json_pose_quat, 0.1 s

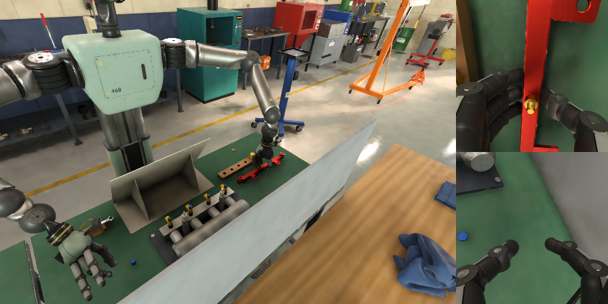R 578 -314 141, 64 39 -66, 77 -37 52, 30, tips 0 -25 144, 23 102 129, 0 23 146, -23 101 131. L 475 480 28, 0 0 -100, 100 0 0, 14, tips 0 16 144, 23 -16 146, 0 -16 146, -23 -16 146. Base. Camera 1022 -284 833, -58 54 -61, 65 76 5
{"right": {"position": [0.578, -0.314, 0.141], "rotation": [0.042, 0.722, 0.558, 0.407], "gripper": 0.030, "thumb": [0.000, -0.025, 0.144], "index": [0.023, 0.102, 0.129], "middle": [0.000, 0.023, 0.146], "ring": [-0.023, 0.101, 0.131]}, "left": {"position": [0.475, 0.480, 0.028], "rotation": [0.001, 0.706, 0.708, 0.000], "gripper": 0.014, "thumb": [0.000, 0.016, 0.144], "index": [0.023, -0.016, 0.146], "middle": [0.000, -0.016, 0.146], "ring": [-0.023, -0.016, 0.146]}, "base": [0.000, 0.000, 0.000]}

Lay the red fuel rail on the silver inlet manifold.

{"right": {"gripper": 0.031, "thumb": [0.000, -0.026, 0.144], "ring": [-0.023, 0.103, 0.128]}, "left": {"position": [0.475, 0.480, 0.033], "rotation": [0.001, 0.706, 0.708, 0.001], "gripper": 0.000, "thumb": [0.000, -0.008, 0.132], "index": [0.023, -0.002, 0.141], "middle": [0.000, -0.002, 0.141], "ring": [-0.023, -0.003, 0.141]}}
